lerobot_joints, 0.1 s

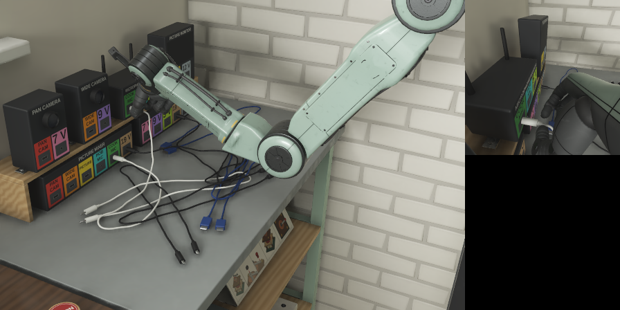R joints -3 29 90 -42 -93 99, 746 -108 127, 53 -7 -85, -13 -99 0, 7, tips 20 37 129, 24 72 132, 8 54 77, -14 52 68. Torso joints 625. Base. Camera -48 1004 707, 39 -80 -46, -90 -45 2
{"j1.pos": -3.2, "j2.pos": 28.6, "j3.pos": 90.2, "j4.pos": -42.0, "j5.pos": -93.3, "j6.pos": 99.2, "grip.pos": 6, "thumb_x.pos": 19.7, "thumb_y.pos": 37.0, "thumb_z.pos": 128.6, "index_x.pos": 23.8, "index_y.pos": 72.4, "index_z.pos": 131.7, "middle_x.pos": 8.4, "middle_y.pos": 53.6, "middle_z.pos": 76.8, "ring_x.pos": -13.8, "ring_y.pos": 51.8, "ring_z.pos": 68.1, "t1.pos": 625.1, "forward.pos": 0.0, "left.pos": 0.0, "turn_left.pos": 0.0}

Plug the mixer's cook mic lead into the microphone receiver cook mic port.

{"j1.pos": -3.3, "j2.pos": 26.5, "j3.pos": 97.0, "j4.pos": -42.3, "j5.pos": -96.9, "j6.pos": 96.0, "grip.pos": 9, "thumb_x.pos": 21.7, "thumb_y.pos": 36.0, "thumb_z.pos": 128.6, "index_x.pos": 23.8, "index_y.pos": 75.4, "index_z.pos": 130.7, "middle_x.pos": 8.4, "middle_y.pos": 53.6, "middle_z.pos": 83.8, "ring_x.pos": -13.8, "ring_y.pos": 48.7, "ring_z.pos": 76.1, "t1.pos": 625.2, "forward.pos": 0.0, "left.pos": 0.0, "turn_left.pos": 0.0}
